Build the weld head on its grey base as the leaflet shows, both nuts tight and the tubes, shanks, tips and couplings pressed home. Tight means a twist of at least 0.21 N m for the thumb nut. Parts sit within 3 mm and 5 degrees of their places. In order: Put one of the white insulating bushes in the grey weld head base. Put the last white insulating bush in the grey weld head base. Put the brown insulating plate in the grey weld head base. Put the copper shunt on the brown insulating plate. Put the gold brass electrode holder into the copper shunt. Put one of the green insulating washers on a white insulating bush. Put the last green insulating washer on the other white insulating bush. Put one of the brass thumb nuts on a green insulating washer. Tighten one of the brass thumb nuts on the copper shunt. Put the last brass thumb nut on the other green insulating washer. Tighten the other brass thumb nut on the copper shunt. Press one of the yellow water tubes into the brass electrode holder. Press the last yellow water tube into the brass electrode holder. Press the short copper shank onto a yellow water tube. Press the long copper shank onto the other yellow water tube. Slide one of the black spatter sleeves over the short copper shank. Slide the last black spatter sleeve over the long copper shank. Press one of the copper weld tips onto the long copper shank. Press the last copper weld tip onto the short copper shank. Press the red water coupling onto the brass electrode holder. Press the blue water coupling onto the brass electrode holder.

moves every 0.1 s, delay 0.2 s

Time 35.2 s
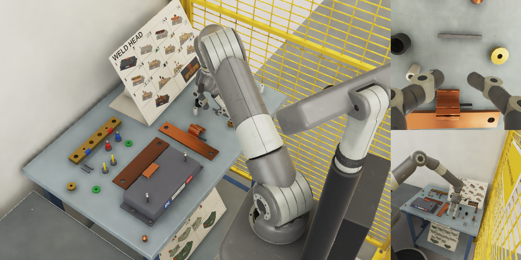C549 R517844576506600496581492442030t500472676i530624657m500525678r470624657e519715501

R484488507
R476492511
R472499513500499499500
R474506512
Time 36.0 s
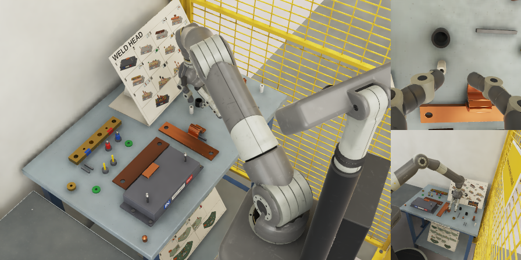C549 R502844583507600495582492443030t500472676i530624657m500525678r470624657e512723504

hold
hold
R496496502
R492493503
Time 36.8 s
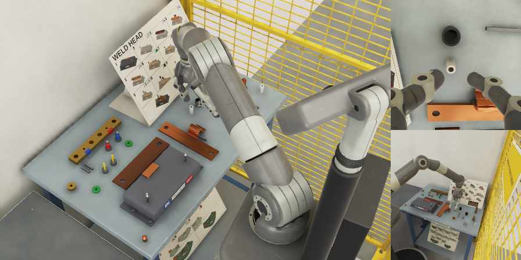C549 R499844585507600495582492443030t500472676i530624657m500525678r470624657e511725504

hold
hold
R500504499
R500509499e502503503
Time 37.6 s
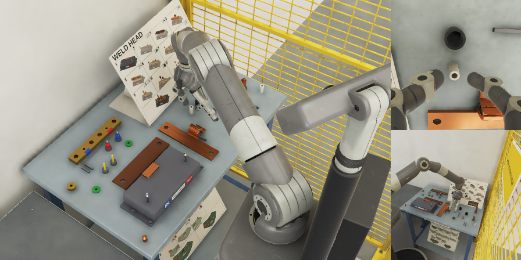C549 R498850585507600495582492443030t500472676i530624657m500525678r470624657e511729506

hold
hold
hold
Rt500505500m500495500
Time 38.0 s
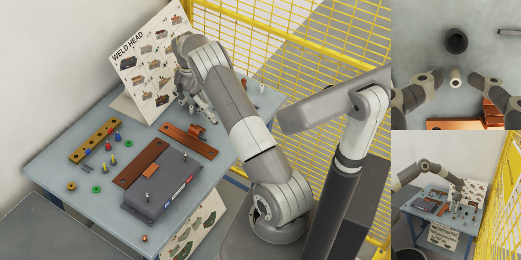C549 R498853585506600496582492443030t500472676i530624657m500525678r470624657e511730507

hold
Rt500505500
Rt500505500m500495500
Rt500505500m500495500
Rt500505500
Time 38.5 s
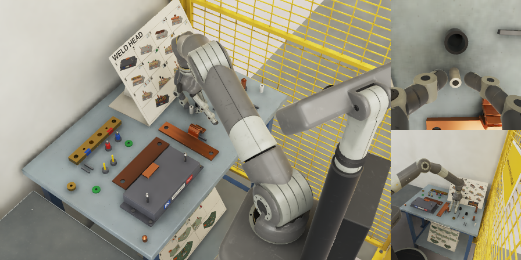C549 R498852585506600496582492443020t500477676i530624657m500520678r470624657e511730507

Rt500505500m500495500
Rt500505500m500495500
Rt500501499m500498499
Rt500504498i500497503m500493497r500497503
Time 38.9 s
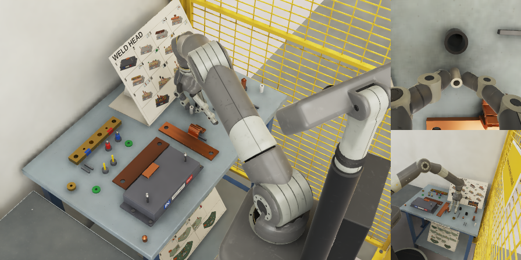C549 R498852585506600496582492443012t500482676i530624657m500516679r470624657e511730507

Rt500507496i500493506m500487494r500493506
Rt500509496i500493506m500486494r500493506
R500496499t500509497i500492506r500492506
R500490499i500492506r500492506
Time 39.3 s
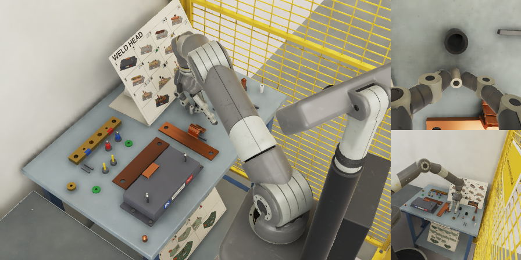C549 R498852585506600496582492443009t500483675i530619661m500515677r470619661e511730507

R500481498i500492506r500492506
R500472495500499500500i500492505r500492505
R499465489500497500500i500492505r500492505
R498462479499494500500i500492505r500492505
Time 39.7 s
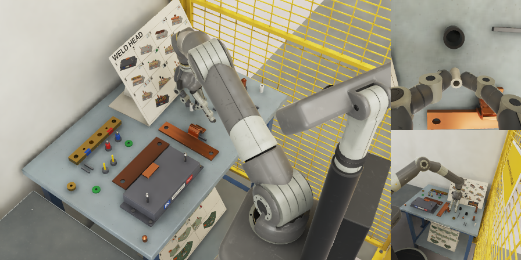C549 R498844584506600496582493444009t500483675i530611668m500515677r470611668e512724504

R497463470499492499500i500492505r500492505
R498466464500490499500i500492505r500492505
R498472459500488500500
R498478455499488500500e510465468
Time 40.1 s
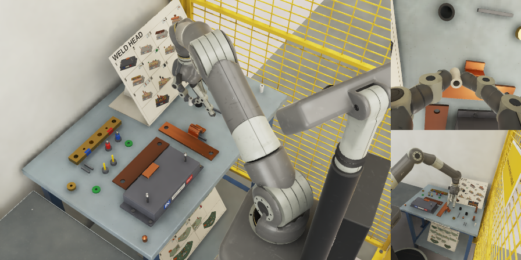C549 R497828572507600497588493454009t500483675i530601674m500515677r470601674e513708492

R497483453499487499500e511469469
R497487452499487499500
R497491451499487499500
R497496450499486499500
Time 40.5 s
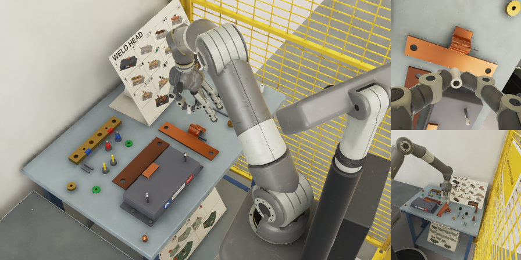C549 R496820551507600499596493472009t500483675i530598676m500515677r470598676e518693477

R497500450499486499500
R496504451499486500500
R497509456499488500500
R498513464499491499500
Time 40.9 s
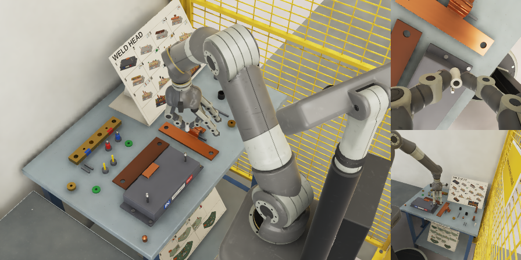C549 R495820529508600500600492494009t500483675i530598676m500515677r470598676e522684464

R498515476499494499500
R499516489499497500500
R500512498
hold
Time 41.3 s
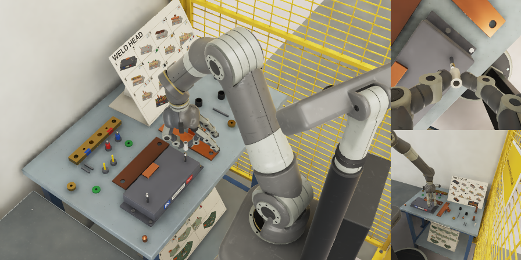C549 R494826518508600501600492504009t500483675i530598676m500515677r470598676e521683461

R500500500
hold
hold
hold
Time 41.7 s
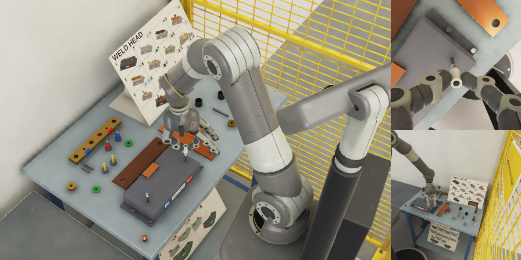C549 R494828518508600500600492504009t500483675i530598676m500515677r470598676e521684462

R499501500
R499501500501500500500
hold
R500502500
R500504500
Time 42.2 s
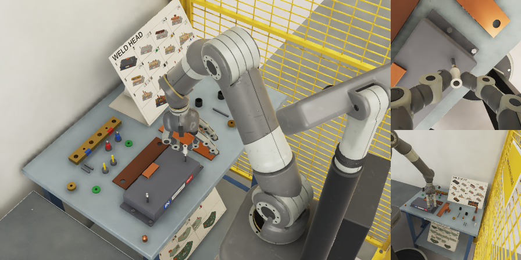C549 R494828518508600501600492504009t500483675i530598676m500515677r470598676e520684461

R500505500
R500505500
R500505500
R500505500
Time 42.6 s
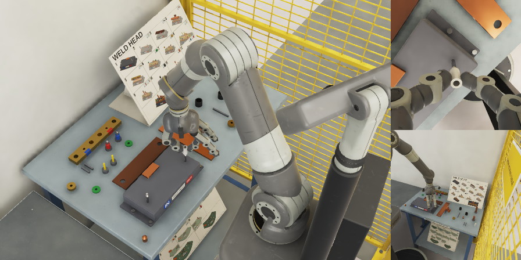C549 R494830518508600501600492504009t500483675i530598676m500515677r470598676e519685462

R500505500
R500505500
R500505500
R500505500
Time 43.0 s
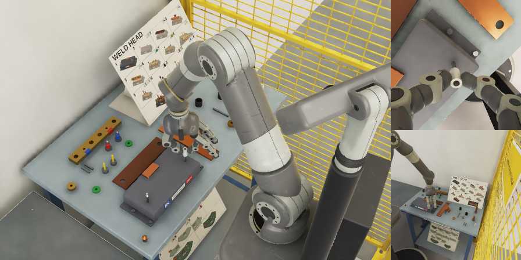C549 R493832518508600501600492504009t500483675i530598676m500515677r470598676e518686464

R501505500
R501505500
R500504500
R500504500
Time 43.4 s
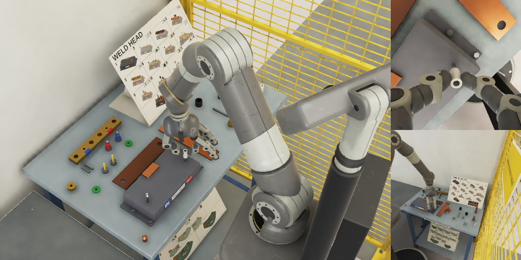C549 R494835518508600501600492504009t500483675i530598676m500515677r470598676e517687465

R500505500
R500505500
R500505500
R500505499
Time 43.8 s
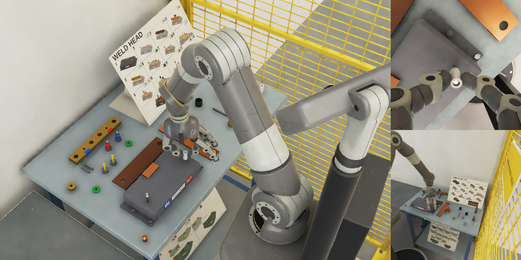C549 R494837518508600501600492504009t500483675i530598676m500515677r470598676e516688466

R500505500
R500505500
R500505500
R500504500
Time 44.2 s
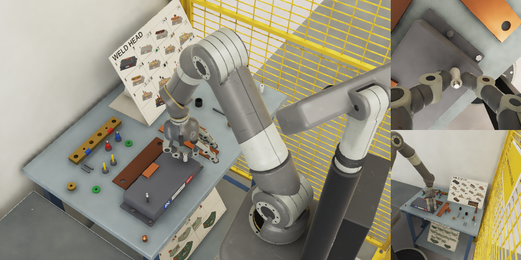C549 R494839518508600501600492504009t500483675i530598676m500515677r470598676e515689467

R500502500
hold
hold
R500501500t500504499m500493498
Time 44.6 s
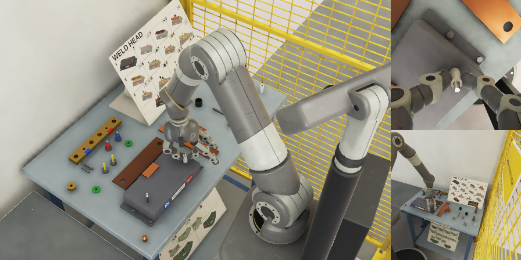C549 R494840518508600501600492504009t500483675i530598676m500515677r470598676e514690468

Rt500501500m500499500
Rt500498500m500501500
R500500499t500497500m500503500
Rt500496500m500504500
R500498500t500491500i500508496m500508500r500508496
R500492500i500515491r500515491e507496499
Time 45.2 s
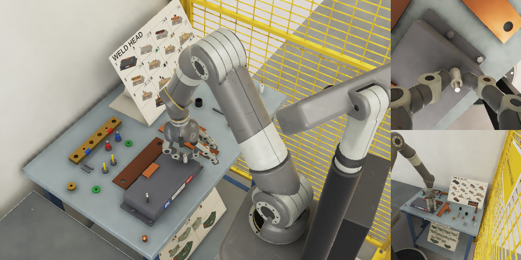C549 R494840518508600501600492504014t500481676i530598676m500517678r470598676e514690468

R500485500i500518488r500518488
R501476501500499500500
R503470504500497500500i500510492m500501500r500510492
R513474518500488500500i500509492r500509492
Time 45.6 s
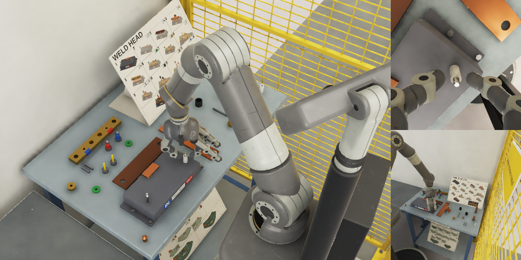C549 R494835518508600501600492504028t500473676i530613667m500524678r470613667e518686465

R525482533499479500500i500508494r500508494
R530489541499474500500
R531493542500473500500
R530496540500473500500
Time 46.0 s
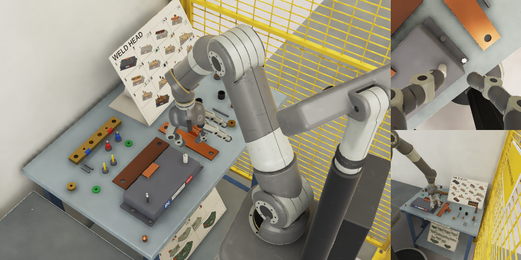C549 R501825528507600503596492527030t500472676i530623658m500525678r470623658e527684467

R531497541500473499500
R531499542500473500500
R531499541501473500500
R531500540501473500500
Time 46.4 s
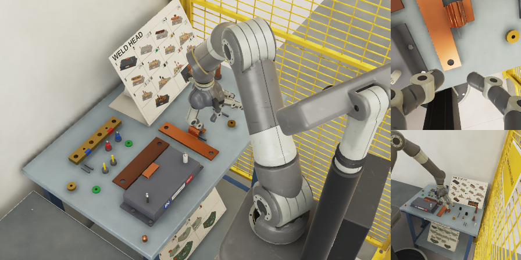C549 R515823546506600505576492565030t500472676i530624657m500525678r470624657e534687476

R530501541501473500500e524511525
R531502541500473500500
R532503541500473500500
R531505541501473500500
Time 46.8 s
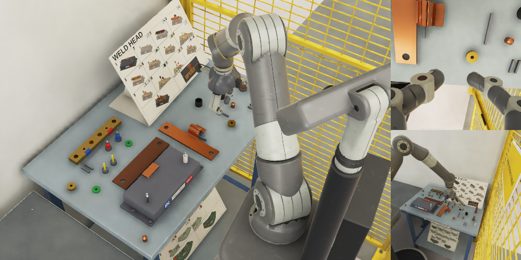C549 R529824565503600507542492590030t500472676i530624657m500525678r470624657e544692488

R530506541501473501500
R531507541501473501500
R531508541501473500500
R530510540501474500500
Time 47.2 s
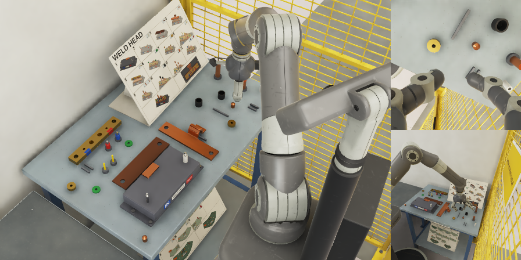C549 R543826583500600507501493600030t500472676i530624657m500525678r470624657e555701500

R530513540501474500500
R530516539501474500500
R528519537501476500500
R522522530501481500500
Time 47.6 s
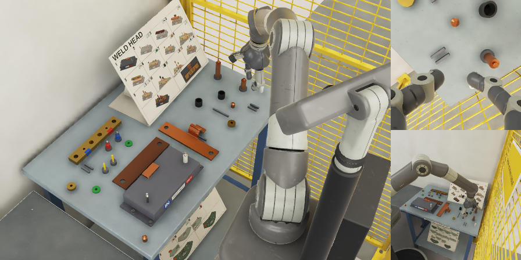C549 R557831601497600507461493592030t500472676i530624657m500525678r470624657e566718512

R516523522501486500500
R509520512501491500500
R503515505
R500508501
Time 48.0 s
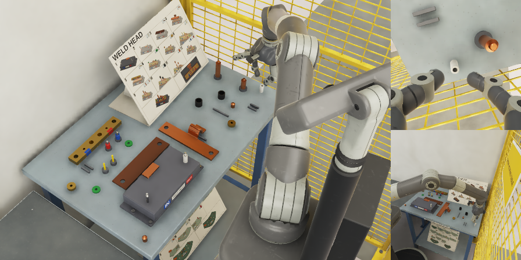C549 R566841613495600505437493578030t500472676i530624657m500525678r470624657e570734519

hold
hold
hold
R500504500
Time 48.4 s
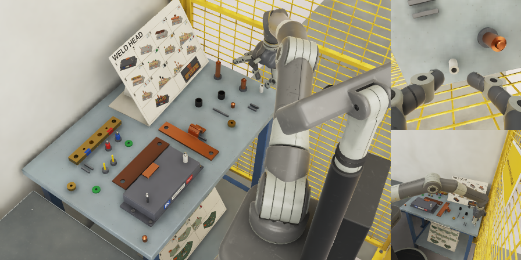C549 R566844614495600506436492577030t500472676i530624657m500525678r470624657e570735520

R500509500
R499516500
R499519500
R500515499
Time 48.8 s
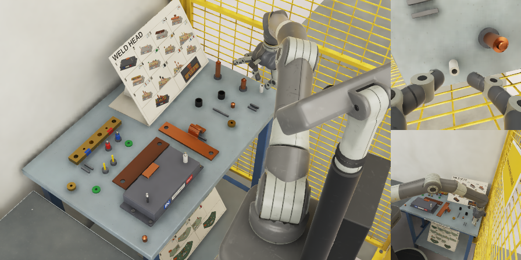C549 R566847614495600506436492577030t500472676i530624657m500525678r470624657e570737520

R500508499
hold
R500500500
hold
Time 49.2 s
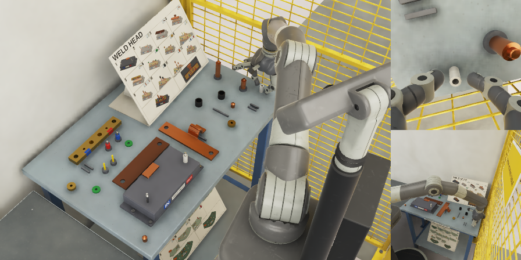C549 R566852614495600506436492577030t500472676i530624657m500525678r470624657e570740521

hold
Rt500504500m500496500
Rt500505500
Rm500496500
Rt500505500m500495500
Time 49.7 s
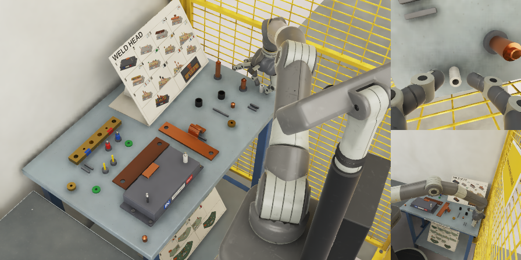C549 R566852614495600506436492577025t500475676i530624657m500523678r470624657e570740521

Rt500505500
Rt500505500m500495500
Rt500505500m500495500
Rt500505500m500495500
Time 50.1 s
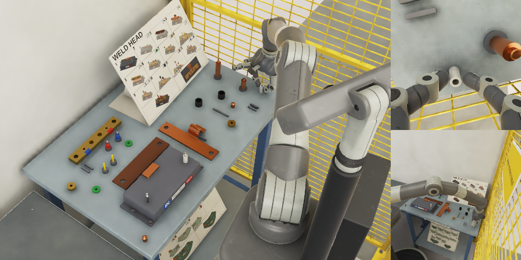C549 R566852614495600506436492577015t500480676i530624657m500518678r470624657e570740521

Rt500500501m500499500
Rt500503499i500498501m500495498r500498501
Rt500506497i500493506m500489495r500493506
Rt500509496i500493506m500486494r500493506
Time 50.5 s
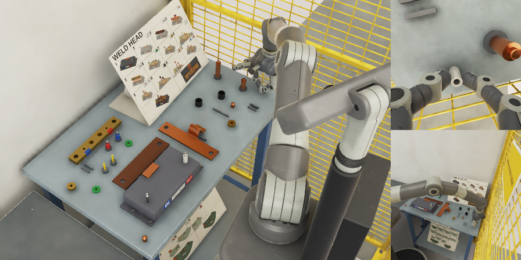C549 R566852614495600506436492577012t500482676i530624657m500516678r470624657e570740521

R500499500i500492506r500492506
R500493499t500509497i500492506m500486495r500492506
R499485498i500492506r500492506
R496476494500499500500i500492505r500492505e502480492
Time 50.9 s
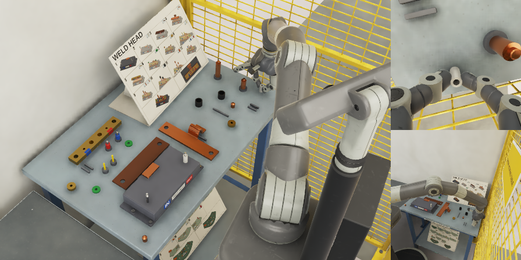C549 R566851614495600506436492577009t500483676i530615665m500515677r470615665e570739521

R491470488t500509496i500492505r500492505e501471488
R484469478500499500500i500492505r500492505e498462483
R477471469500498500500i500492505r500492505
R473475464i500492505r500492505
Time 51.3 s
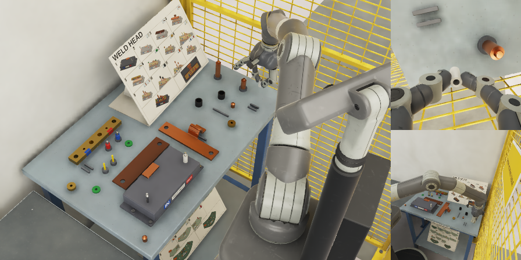C549 R562839608495600507435492576009t500483676i530606671m500515678r470606671e570726515

R472479462499498500500
R472483460499498500500
R471485460499498500500
R470486459499497500500
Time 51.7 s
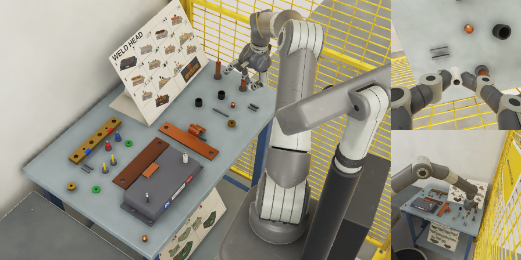C549 R550830592495600507433491574009t500483675i530598675m500515678r470598675e566708504

R470488459
R471490460499498500500
R470491459499497500500
R470492459e491481477
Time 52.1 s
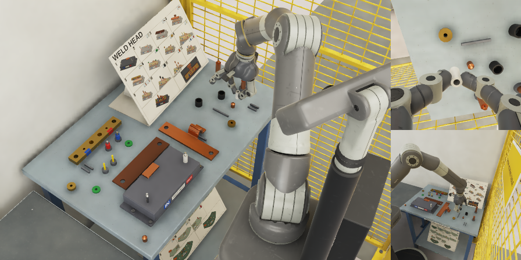C549 R536824573494600507430491571009t500483675i530598676m500515678r470598676e561695493

R470493459499498500500
R470494459499497500500
R469495458
R470495458499498500500
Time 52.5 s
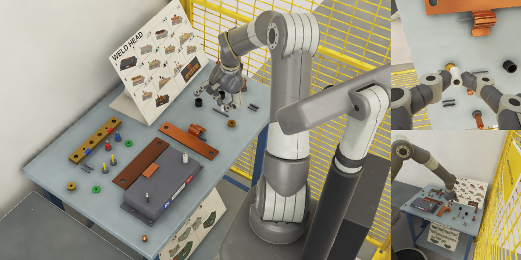C549 R523821555494600507428491569009t500483675i530598676m500515678r470598676e555687482

R470496459499497500500
R470497459499497500500
R469498458
R470498458499498500500
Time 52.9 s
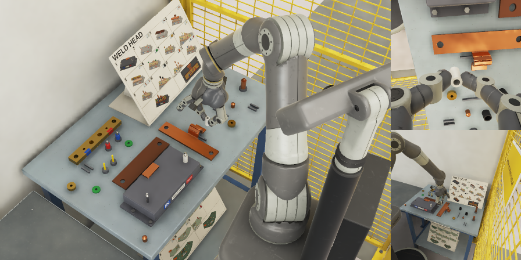C549 R509819536494600506425492566009t500483675i530598676m500515678r470598676e550681472

R470499459499497500500
R470500459
R470501458499498501500
R470501458500497501500
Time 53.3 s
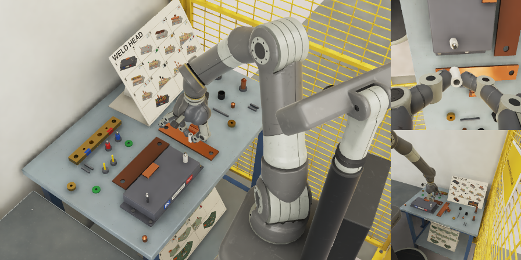C549 R495819517494600505423492564009t500483675i530598676m500515678r470598676e545678463

R470502459500497500500e492498491
R469502459
R470503459499498500500
R470505458499497500500
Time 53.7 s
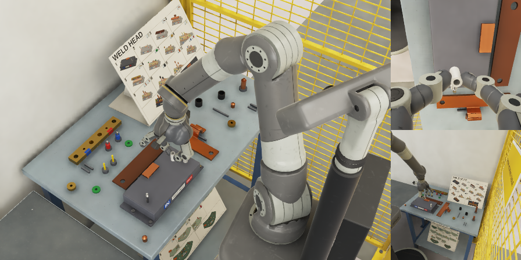C549 R481820499494600506421492561009t500483675i530598676m500515678r470598676e540677458

R471507459500497501500
R474509466500498501500
R480510472
R488512484499499500500
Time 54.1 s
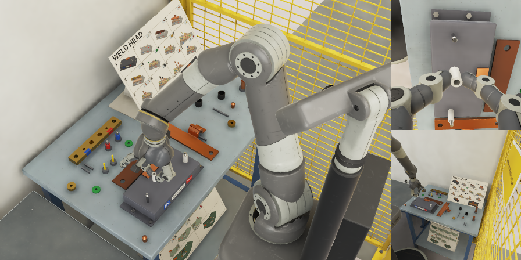C549 R468823481494600505419492558009t500483675i530598676m500515678r470598676e533678456

R496513494
R499509499
hold
hold
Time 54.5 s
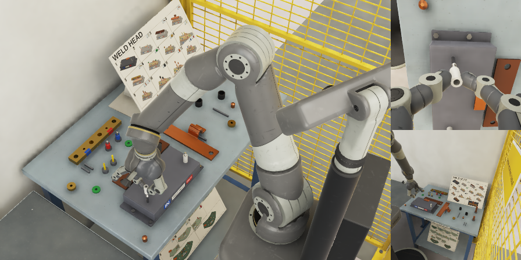C549 R465828477494600505419493557009t500483675i530598676m500515678r470598676e528680458

hold
R501500501500500501500
R501500500501500502500
R501501499501500502500
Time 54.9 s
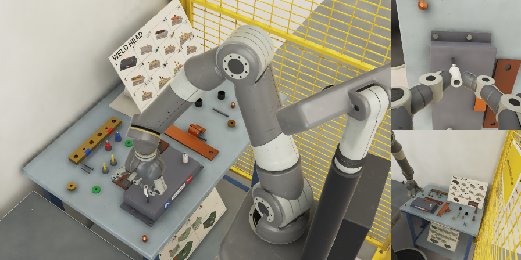C549 R465828477493600505419492557009t500483675i530598676m500515678r470598676e528680458

R500503499501500502500
R500505500
R500505501
R500505500
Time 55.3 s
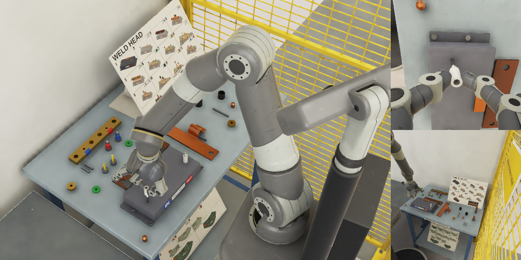C549 R465829477491599506419489557009t500483675i530598676m500515678r470598676e528680458

R500505500
R500505500
R500505500
R500505500
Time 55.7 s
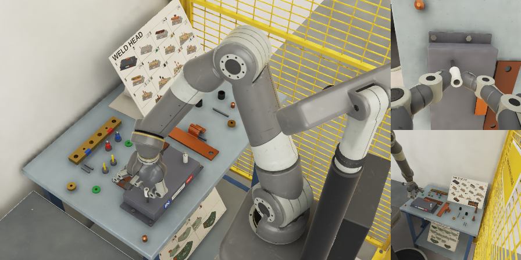C549 R465831477491599506419489557009t500483675i530598676m500515678r470598676e526681459

R500505500
R500505500
R500505500
R500504500
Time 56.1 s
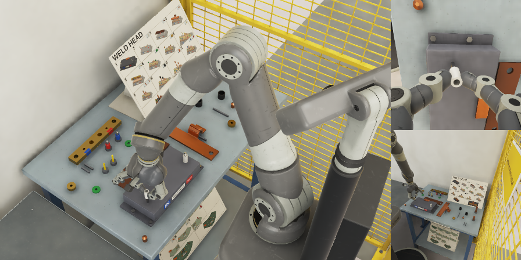C549 R465834477491599506419489557009t500483675i530598676m500515678r470598676e524682460

R501504500
R501505500
R500505500
R499505500
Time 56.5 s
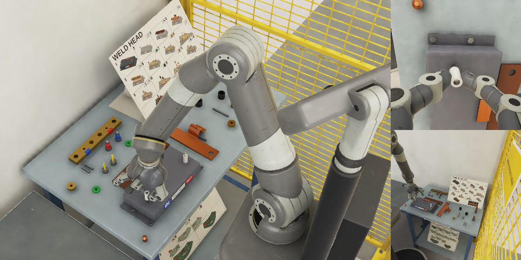C549 R465836477491599506419489557009t500483675i530598676m500515678r470598676e522683461

R500505500
R500505500
R500505500
R500505500
